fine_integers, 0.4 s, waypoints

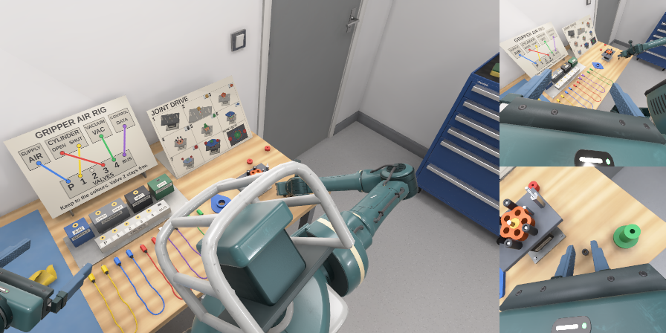R 422 -493 850, 55 -32 -77, -49 -87 0, 30. L 317 239 1285, 57 -69 -43, -81 -54 -21, 110. Base. Camera -119 167 1818, 53 -46 -71, -64 -77 2
42192,-49288,85029,27057,-7129,9762,2989,31707,23850,128478,20438,-12696,14321,11000,0,0,0

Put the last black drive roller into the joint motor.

42113,-49294,82679,27067,-7112,9764,2989,31718,23848,128475,20437,-12695,14319,11000,-2,-11,0
